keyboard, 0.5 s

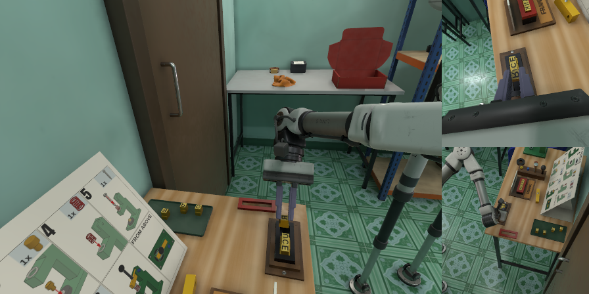R 121 408 384, -17 72 -68, -97 0 25, 15. Base. Camera 491, -3 50 87, 100 6 0

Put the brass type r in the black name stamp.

> d2 f9 x15
